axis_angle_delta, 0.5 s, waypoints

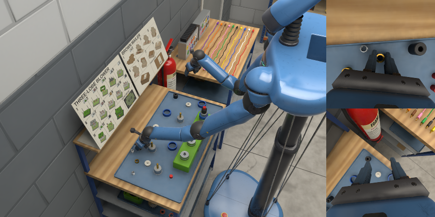R 569 -350 227, 31 -28 -91, -67 -75 0, 55. L 684 216 22, 41 -10 -91, -25 -97 0, 25. Base. Camera 41 1214 1557, 30 -63 -71, -91 -41 -2

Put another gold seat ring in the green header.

right position: 0.0 0.0 0.0
left position: -0.2 -0.2 2.7; gripper: 1.9
base: 0.0 0.0 0.0
